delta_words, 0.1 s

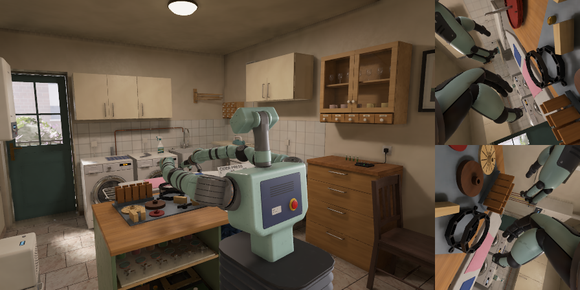R -211 369 1670, -2 59 81, -100 -1 -2, 34, tips 12 16 104, 18 63 105, 4 62 105. L -341 371 1594, -68 50 54, -57 10 -81, 34, tips 13 -16 104, 18 -62 105, 4 -63 105. Base. Camera 1474, 0 12 99, 100 1 0

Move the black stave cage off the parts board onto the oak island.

R left 1 away 1 open 1t500500500i500500500m500500500 L left 1 away 1 close 1t500501500i500500500 B541537464
